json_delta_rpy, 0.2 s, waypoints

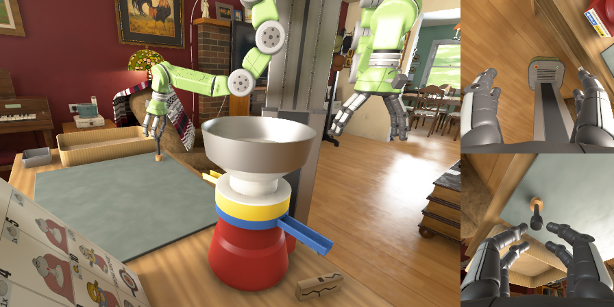R 65 -586 127, -1 -24 -97, 100 -4 0, 29, tips 19 -22 147, 18 23 146, -18 22 147, -18 -22 147. L 368 122 262, 0 0 -100, 0 -100 0, 126, tips 18 74 147, 18 -74 147, -18 -74 147, -18 74 147. Base. Camera 971 -147 395, -93 -11 -34, -13 99 4

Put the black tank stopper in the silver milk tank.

{"right": {"position": {"x": 0.1, "y": 0.3, "z": -12.4}, "rotation": {"roll": -0.2, "pitch": -0.1, "yaw": 0.1}, "grip": 0.16, "thumb": {"thumb_x": 0.0, "thumb_y": 5.0, "thumb_z": 0.0}, "index": {"index_x": 0.0, "index_y": -4.2, "index_z": 0.0}, "middle": {"middle_x": 0.0, "middle_y": -4.9, "middle_z": 0.0}, "ring": {"ring_x": 0.0, "ring_y": 6.0, "ring_z": 0.0}}, "left": {"position": {"x": 0.6, "y": 1.1, "z": -0.3}, "rotation": {"roll": -0.1, "pitch": 0.0, "yaw": 0.0}}, "base": {"forward": 0.5, "left": 0.4, "turn_left": 0.0}}
